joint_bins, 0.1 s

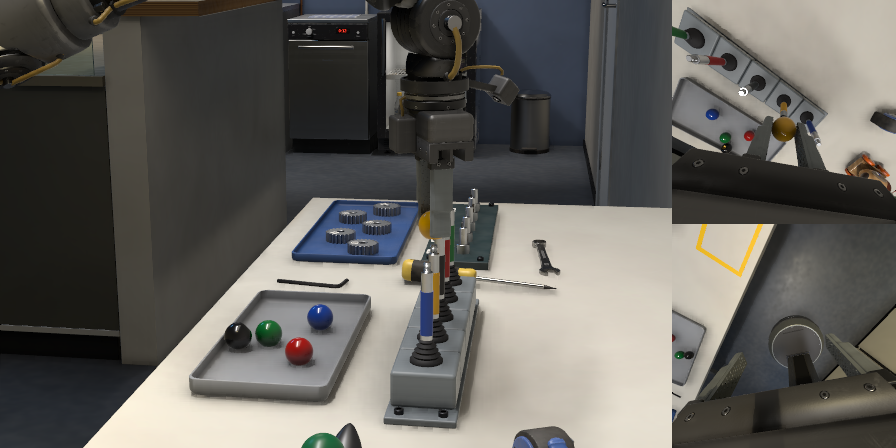R joints 129 -2 -104 94 -71 38 -172, 457 19 272, 0 0 -100, 0 -100 0, 110. L joints -59 140 36 61 -73 35 174, 584 541 176, 0 1 -100, 93 -37 0, 31. Torso joints 666. Camera 1467 -195 456, -80 55 -24, 57 82 -1

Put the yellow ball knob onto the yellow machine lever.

128 128 128 128 128 128 128 255 127 128 129 127 128 127 128 0 128
